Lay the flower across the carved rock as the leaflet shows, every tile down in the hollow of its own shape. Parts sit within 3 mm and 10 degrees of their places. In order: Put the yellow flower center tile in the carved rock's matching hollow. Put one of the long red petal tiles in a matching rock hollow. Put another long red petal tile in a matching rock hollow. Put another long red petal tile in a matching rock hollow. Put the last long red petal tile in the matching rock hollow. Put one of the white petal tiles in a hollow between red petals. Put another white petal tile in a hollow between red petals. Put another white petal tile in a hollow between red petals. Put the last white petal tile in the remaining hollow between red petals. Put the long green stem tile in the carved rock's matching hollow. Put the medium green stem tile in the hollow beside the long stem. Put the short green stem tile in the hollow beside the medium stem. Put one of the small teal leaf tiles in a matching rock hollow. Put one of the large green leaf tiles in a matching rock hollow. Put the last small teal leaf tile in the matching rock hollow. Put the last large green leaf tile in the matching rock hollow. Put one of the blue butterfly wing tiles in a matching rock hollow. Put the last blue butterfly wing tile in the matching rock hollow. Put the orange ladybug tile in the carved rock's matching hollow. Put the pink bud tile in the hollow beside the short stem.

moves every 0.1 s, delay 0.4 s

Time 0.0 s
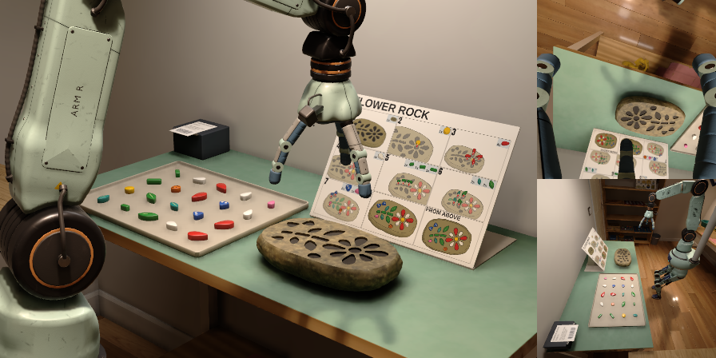C520 R524609550500600500440500580142t500418647i571541647m429541647e451522509

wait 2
B501503501
B503506502
B504510503
B505512503
B506515504
B508518505
B509521506
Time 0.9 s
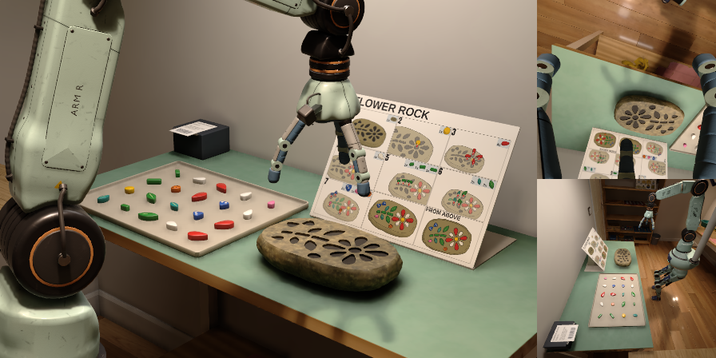C520 R524609552500600500440500580142t500418647i571541647m429541647e451522511

B510523506
B511525507
B512528508
B512530508
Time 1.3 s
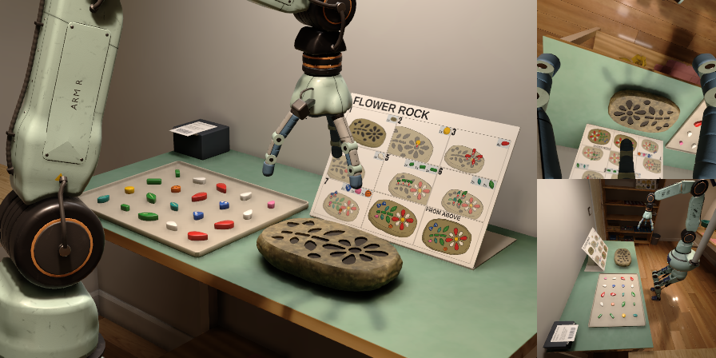C520 R521609562500600500439500579142t500418647i571541647m429541647e449522520

B513532509
B514534509
B515535510
B515536510
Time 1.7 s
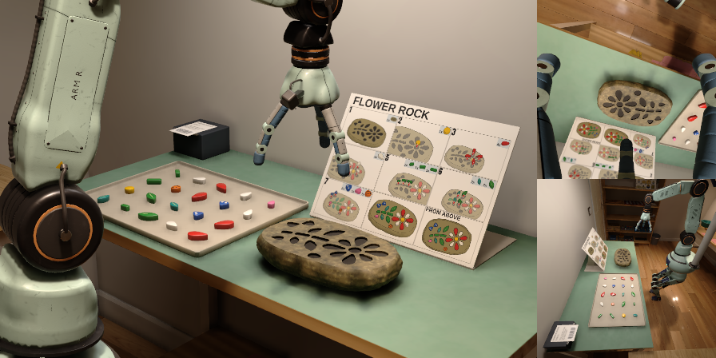C520 R516609577500600500437500578142t500418647i571541647m429541647e445522533

B516537510
B516538510
B516539511
B516539511
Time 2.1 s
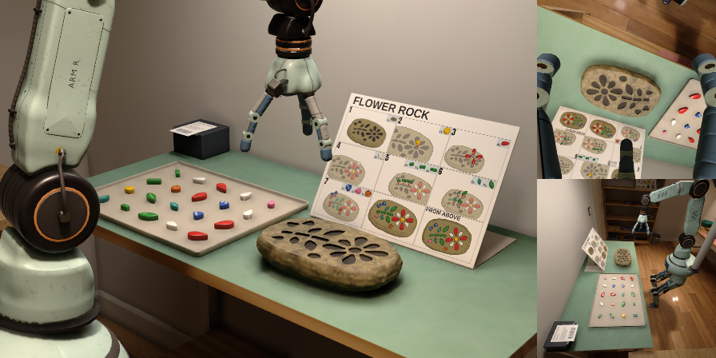C520 R510609595500600500435500576142t500418647i571541647m429541647e440522549

B516539511
B517540511
B517540511
B517540511
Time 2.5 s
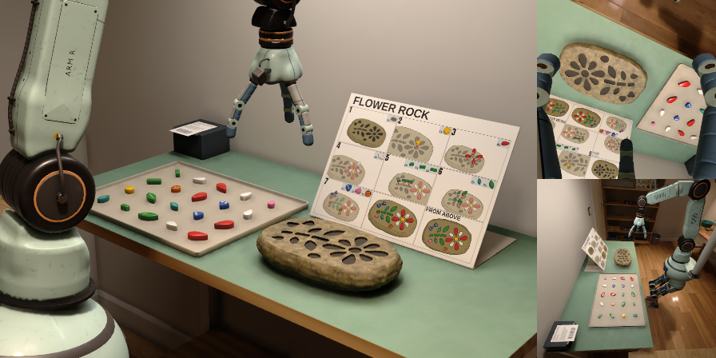C520 R503609613500600500433500574142t500418647i571541647m429541647e436522562

B516538511
B515537510
B515536510
B515535510
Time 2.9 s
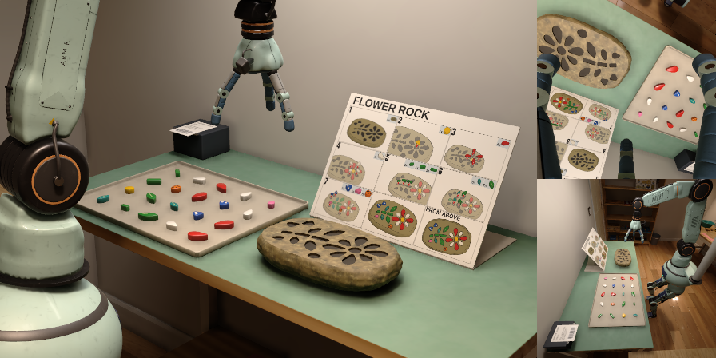C520 R494609636500600500430500571142t500418647i571541647m429541647e427522585

B514534510
B513532508
B512529508
B512527508
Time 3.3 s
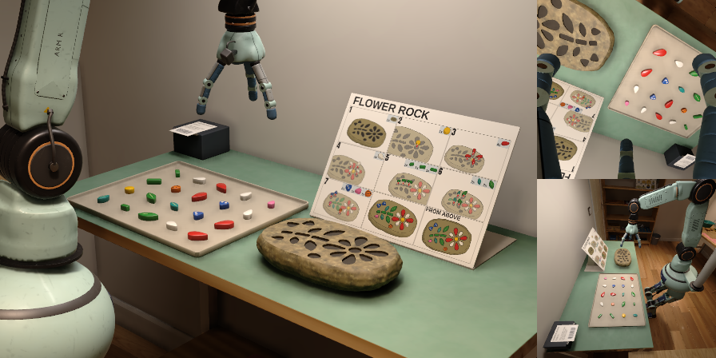C520 R487609652500600500428500569142t500418647i571541647m429541647e422522597

B511525507
B510523506
B508521505
B507518505
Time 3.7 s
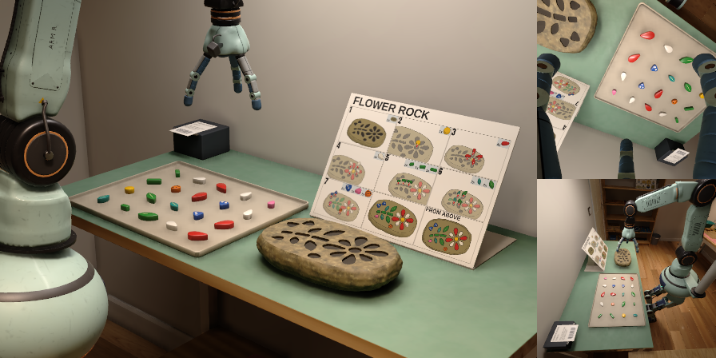C520 R478609669500600500426500567142t500418647i571541647m429541647e415522614

B506514504
B505511503
B504509503
B503506502
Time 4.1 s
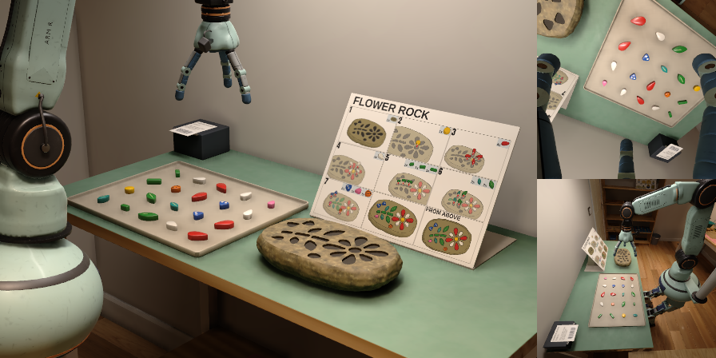C520 R473609679500600500425500566142t500418647i571541647m429541647e410522624

hold
hold
hold
hold
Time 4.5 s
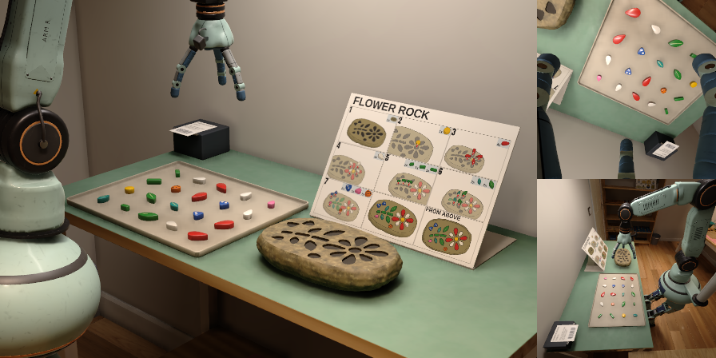C520 R471609684500600500424500565142t500418647i571541647m429541647e408522628

hold
hold
hold
R496503503t500508500i493496500m507496500
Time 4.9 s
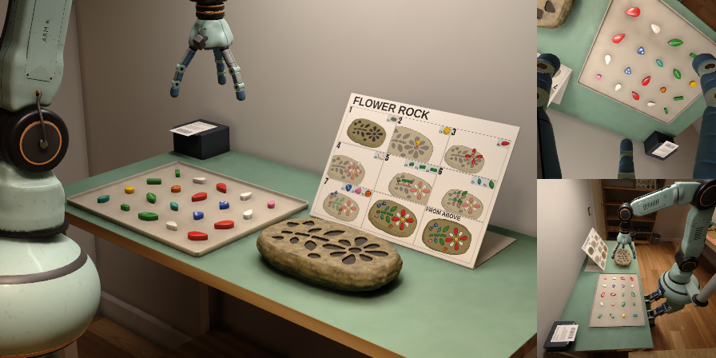C520 R471609684500600500424500565142t500418647i571541647m429541647e408522628

R490507508t500512500i490494500m510494500
R483512514500503500500t500511500i490495500m510495500
R477516519500506500500t500508499i491495499m509495499
R472521524500508500500t500506500i491495500m509495500
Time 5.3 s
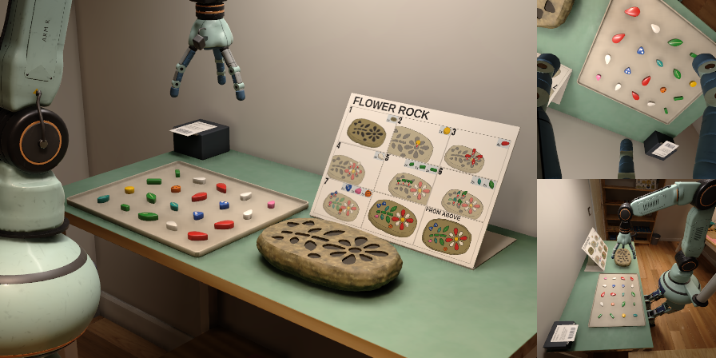C520 R470610684500600500424500565142t500420647i569540647m431540647e408522628

R468524527500510501500t500505500i491494500m509494500
R467526528500511501500t500506500i490494500m510494500
R466527529501512500500t500507500i490494500m510494500
R467528528501512500500t500508500i490494500m510494500
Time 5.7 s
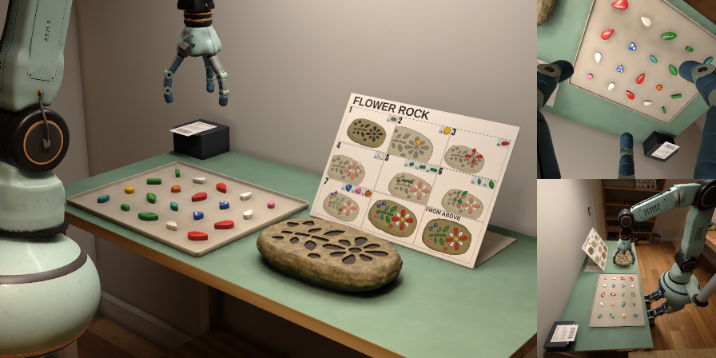C520 R462615691501600500428501570117t500432647i557533647m443533647e408522629

R468528527501511500500t500508500i490494500m510494500
R467529527501511501500t500508500i490494500m510494500
R469529526501511501500t500508500i489494500m511494500
R470531526501512500500t500509500i489494500m511494500
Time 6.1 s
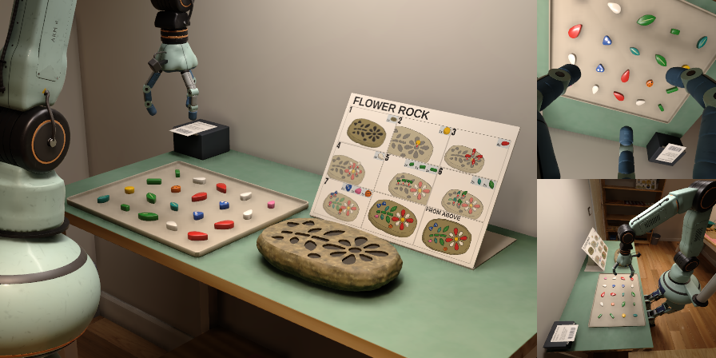C520 R448626703501600500441501581094t500440647i546526647m454526647e409524635

R470533526501512500500t500511500i489494500m511494500
R471534525500511501500t500512500i489494500m511494500
R472536523500511501500t500512500i495497500m505497500
R475538521501511500500t500512500i495497500m505497500
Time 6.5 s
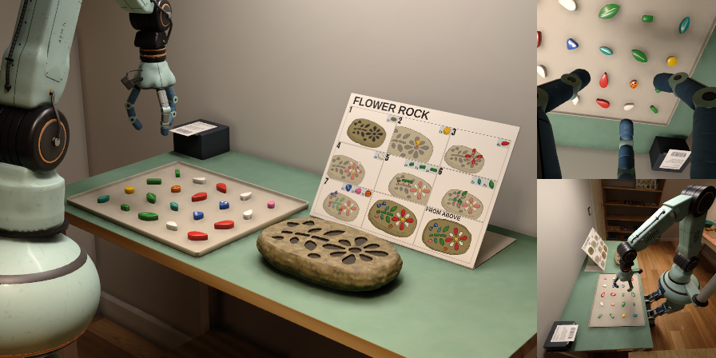C520 R434639714500600500456500590069t500450647i534519647m466519647e410527645

R478540519501512500500t500513500
R483540515501511500500t500503499i493496498m507496498
R488537510501509500500t500512495i482490491m518490491
R494528505501507500500t500504499i495497498m505497498
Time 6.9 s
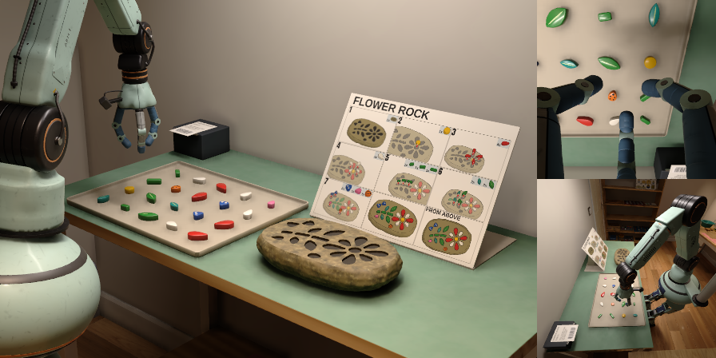C520 R420657726500600499474501597042t500466647i523513647m477514647e409536662

R497520502501505501500t500512497i490494495m510494495
R499511501t500498503i510506505m490506505
hold
hold
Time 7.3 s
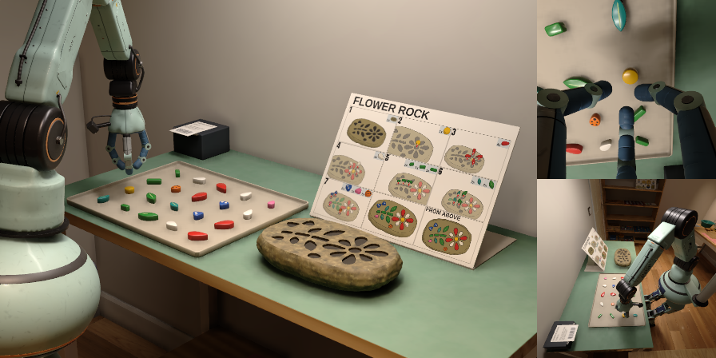C520 R414671731500600499487501599018t500477644i512507643m488507643e409543671

hold
R499508500t500499500
R498516501
R499517501
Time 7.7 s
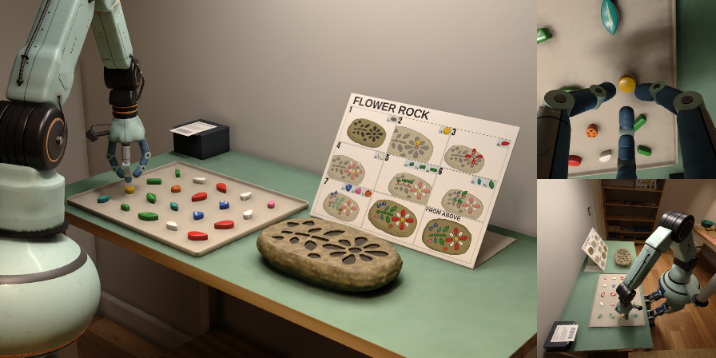C520 R414675731500600500490500599029t500477647i519511647m481511647e409546674

R500513500
R500509500
R500505500
R500503500
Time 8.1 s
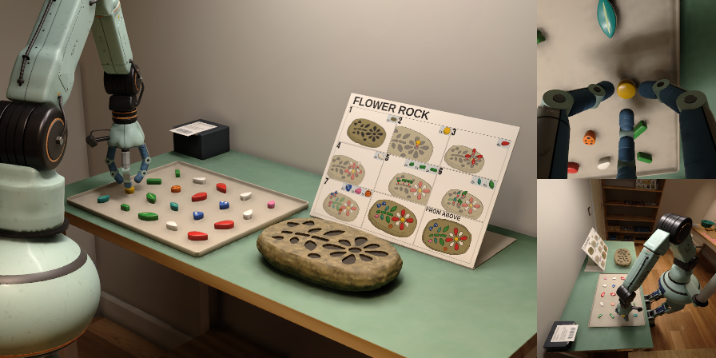C520 R414679731500600500490500599032t500476647i520512647m480512647e409548676

hold
hold
hold
Rt500505500i495497500m505497500
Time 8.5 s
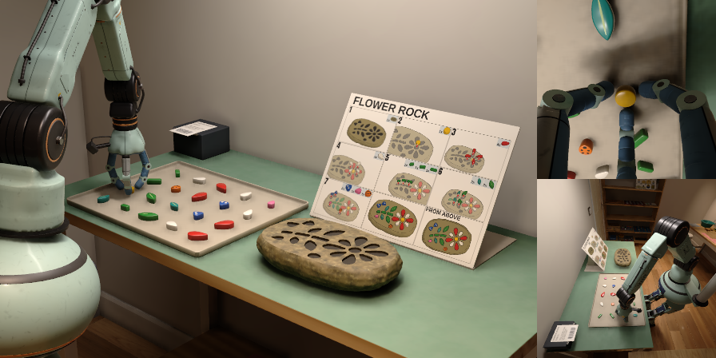C520 R414683731500600500490500599032t500476647i520512647m480512647e410551679

hold
Rt500505500i495497500m505497500
Rt500505500i495497500m505497500
Rt500501500i495497500m501499500
Rt500503498i495497497m505497497
R500497500t500504498m506497497
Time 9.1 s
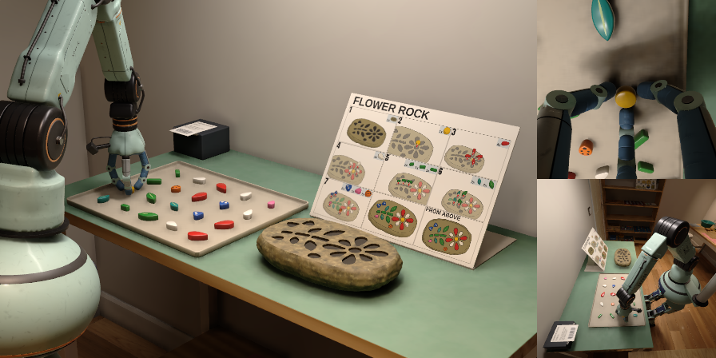C520 R414683731500600500490500599025t500479647i518510647m482510647e410551679

R501490499
R505482495m505497498
R513476489
R522475481
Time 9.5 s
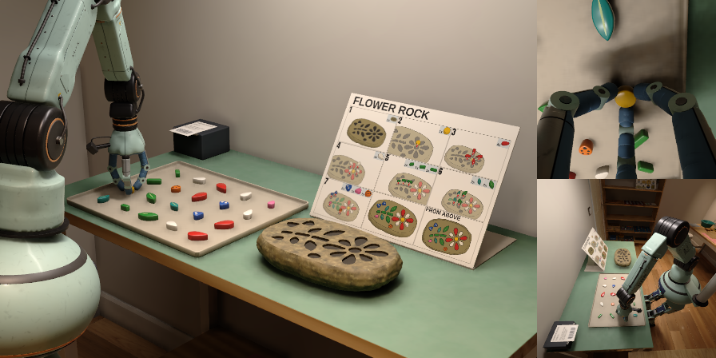C520 R414683731500600500490500599021t500481647i515509647m484509647e410551678

R531477473
R537480468
R538485466
R540488465
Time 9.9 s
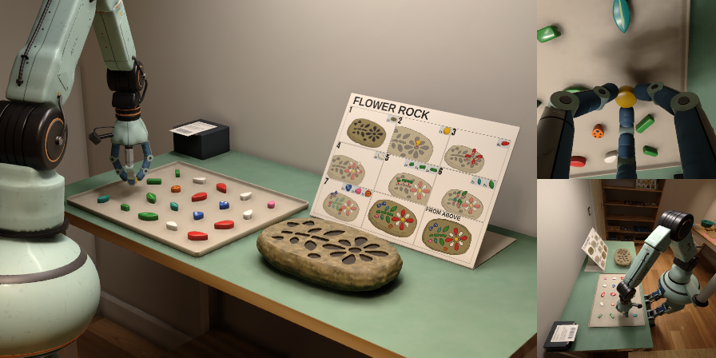C520 R417675728500600501490499599020t500481647i515509647m484509647e410546674

R540490465499500499500
R540492465
R540495464
R541496464
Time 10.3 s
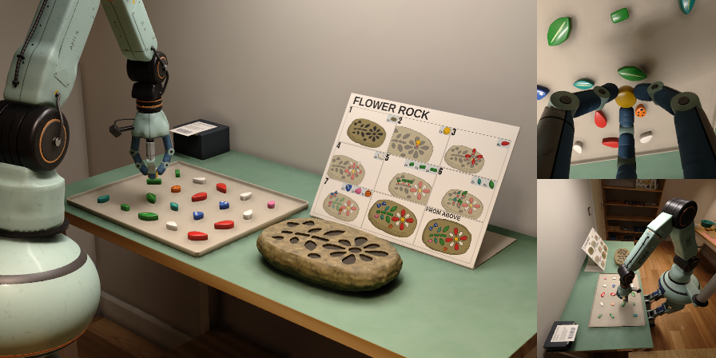C520 R436666712499600501490499599020t500481647i515509646m484509647e417537659

R541498464
R542498464
R541499464
R541500464
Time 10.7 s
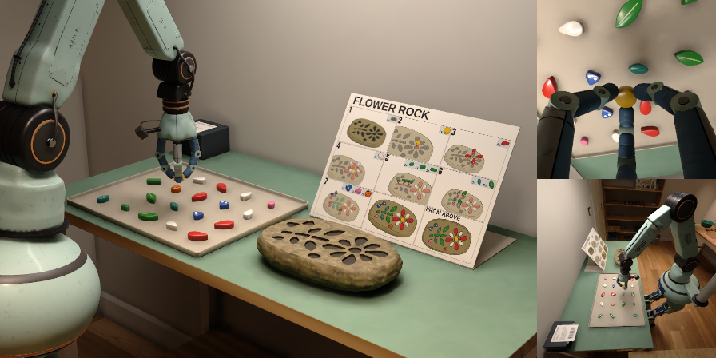C520 R451664699500600501490499599020t500481647i515509646m484509647e421534652

R540500465
R541500464
R541501464
R541501464
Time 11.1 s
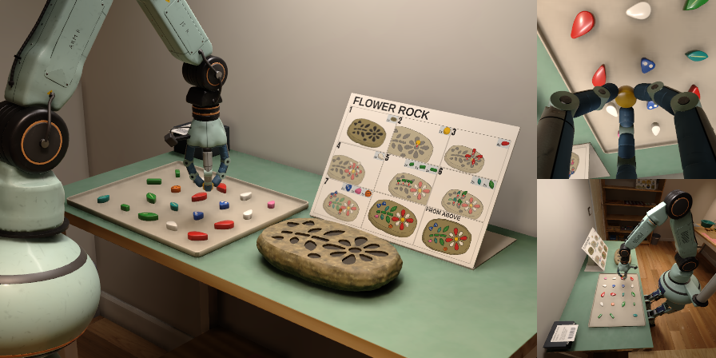C520 R469663683499600501490499599020t500481647i515509646m484509647e427533646

R541500464
R540500465
R542500464
R541500465
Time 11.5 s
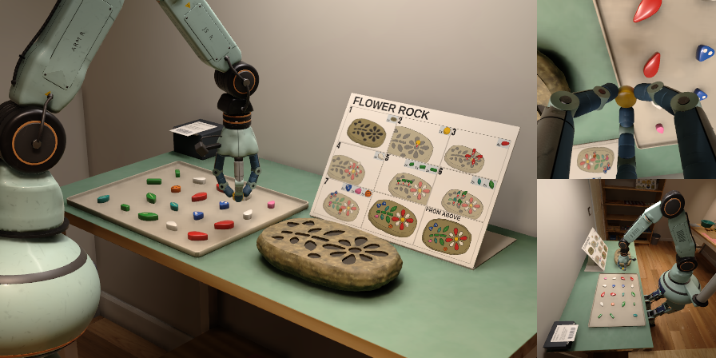C520 R487663667500600500490500599020t500481647i515509646m484509647e434535641

R540500465
R541500464
R541500464
R540500465
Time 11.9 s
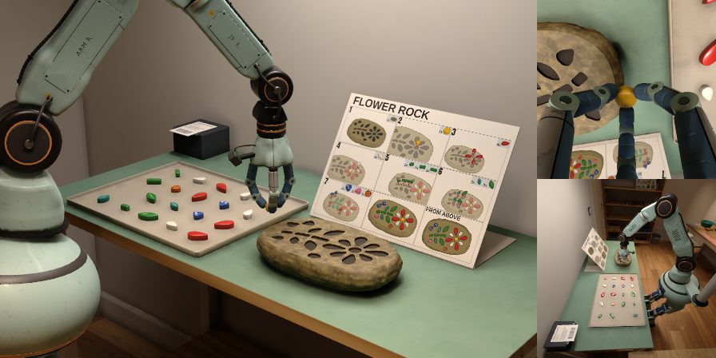C520 R505663652500600500490500599020t500481647i515509646m484509647e444539636

R540501464
R538502466i496498499
R535503470
R528504476
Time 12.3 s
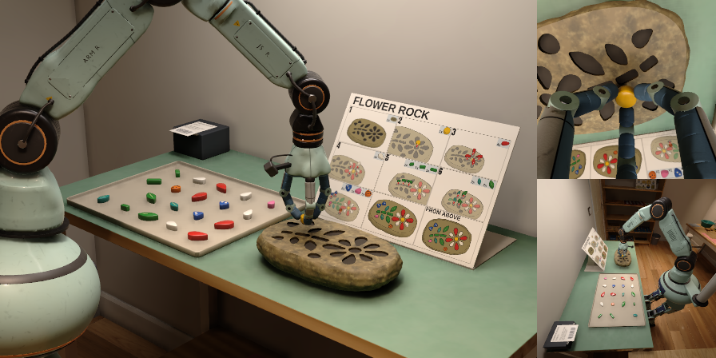C520 R524663635500600500490500599020t500481647i515509646m484509647e456547627

R520506483
R511506490
R504503496
hold
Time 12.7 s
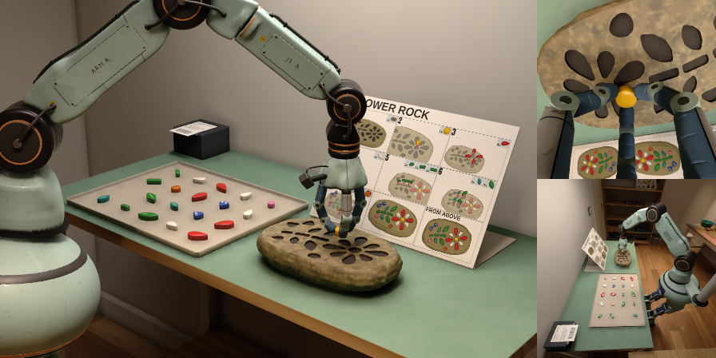C520 R539664621499600500490500599021t500481647i516509647m484509647e465556621

hold
hold
R502503500
R504507501
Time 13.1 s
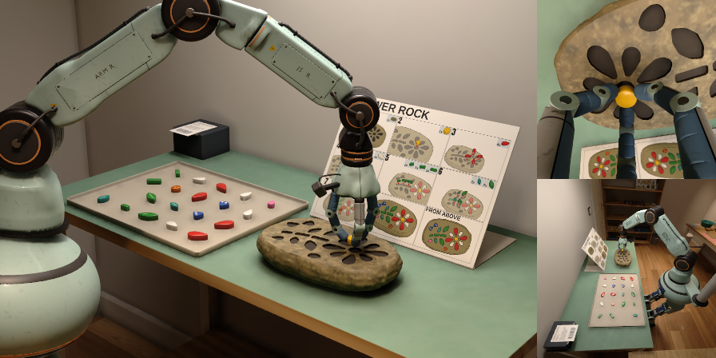C520 R542666619500600500490500599021t500481647i516509647m484509647e468559620

R503508501
R501507500
R499506500
R499505500
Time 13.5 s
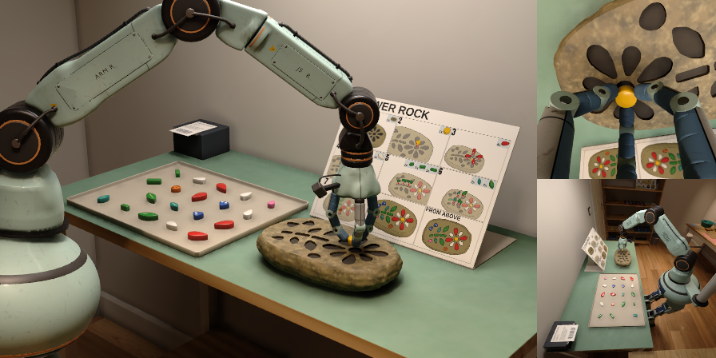C520 R543667619500600500490500599021t500481647i516509647m484509647e468560620

R500503500
hold
hold
Rt500502499i498499499m502498499
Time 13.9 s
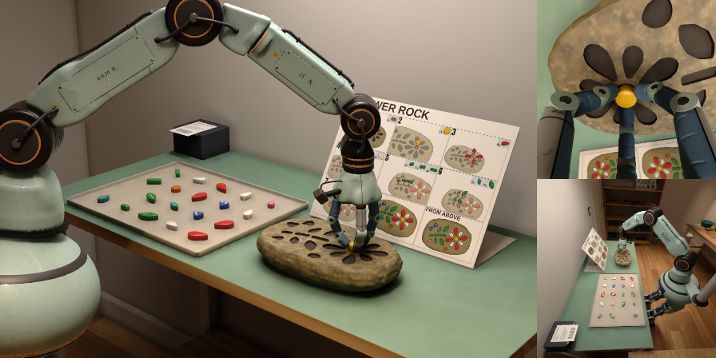C520 R543670619500600500490500599021t500481647i516509647m484509647e469561620

R500500500t500499500i500499500m500499500
Rt500498500i502501500m498501500
Rt500496500i504502500m496502500
Rt500494500i507505500m493504500
Rt500495500i506504500
Rt500498500i503502500m497502500
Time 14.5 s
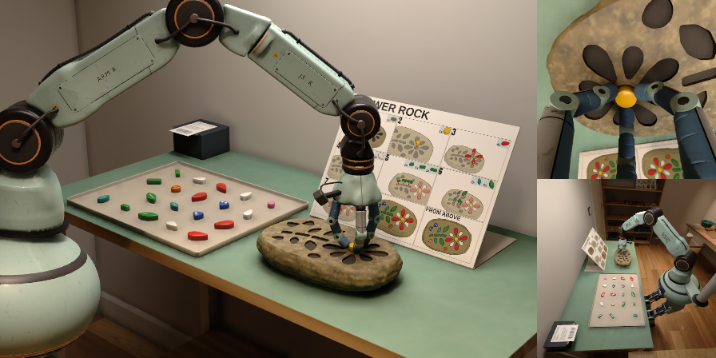C520 R543670619500600500490500599021t500481647i516509647m484509647e469561620

hold
R500496500
R499490501
R492487507500501500500
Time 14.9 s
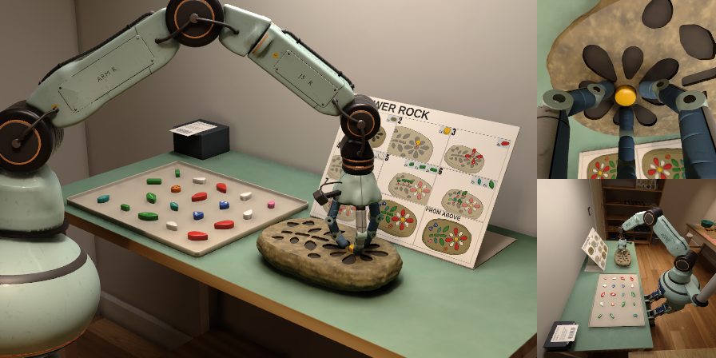C520 R543670619500600500490500599034t500475647i521512647m479512647e469561620

R482487516500502500500
R472490526500503500500
R465495532500505500500
R461498535500506501500
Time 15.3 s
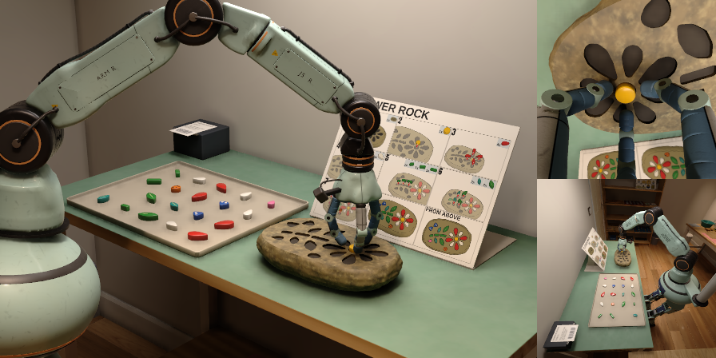C520 R543667620500600500490500599035t500475647i522513647m478513647e467558620

R460499536500506501500
R460501536500506501500
R461502536501506501500
R461503536501505500500
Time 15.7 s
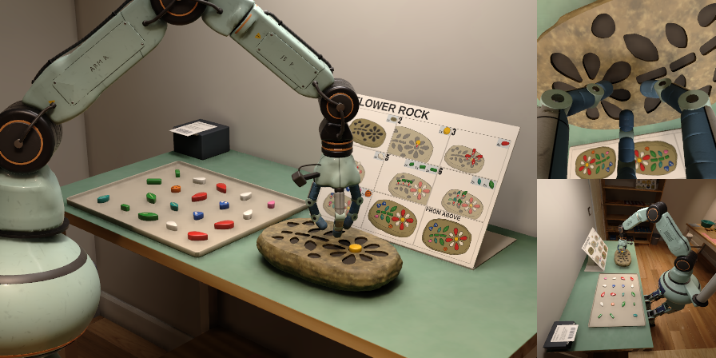C520 R530664631501600500496500600035t500475647i522513647m478513647e458549627

R460504536500505500500
R461505535500506501500
R462506535501506501500
R462508535501506501500
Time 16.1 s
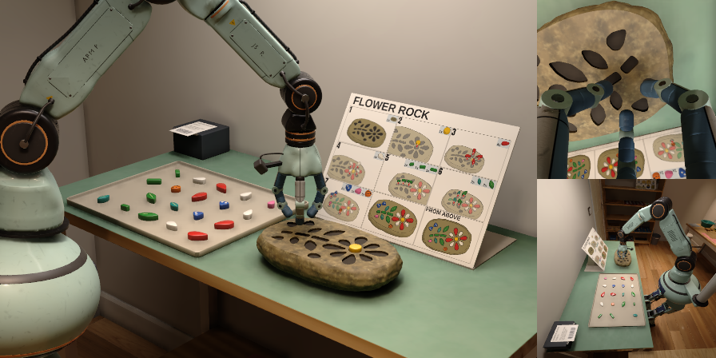C520 R512664647500600500505500600035t500475647i522513647m478513647e448542634

R462510535500506500500
R464513533500505500500
R468515528501505501500
R476516521501504501500
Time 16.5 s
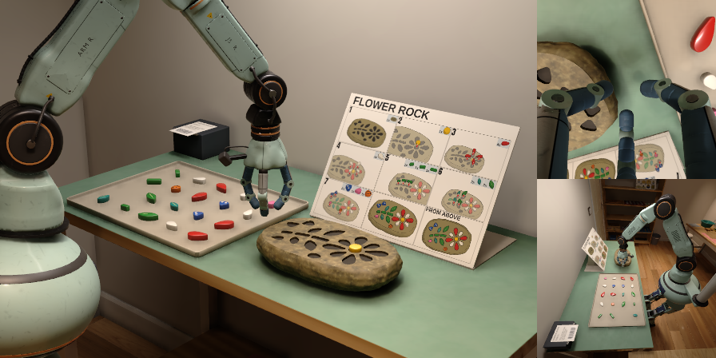C520 R496667662500600500513500599035t500475647i522513647m478513647e441539641

R485516513500503501500
R493512507
hold
R500501500501500500500
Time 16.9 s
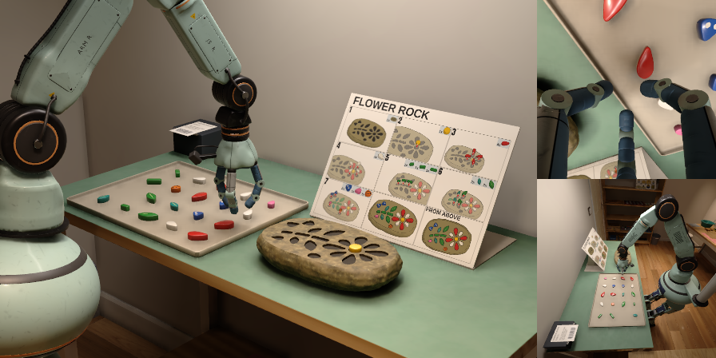C520 R481673675500600500521500598035t500475647i522513647m478513647e438540648

hold
R500500500
R500503500
R500508500500501500500
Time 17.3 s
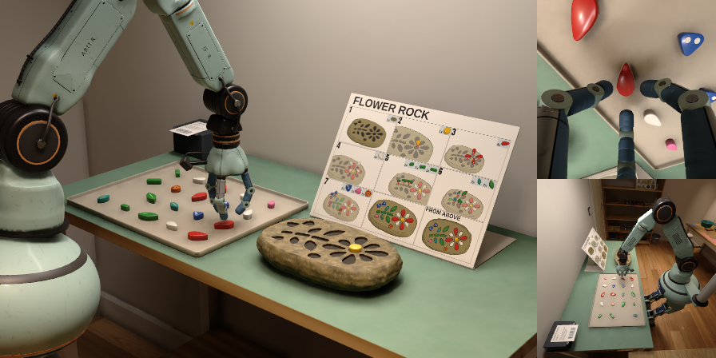C520 R478677678500600499523501597035t500475647i522513647m478513647e439542650

R500512499
R501512500500501500500
R500511500
R500508500
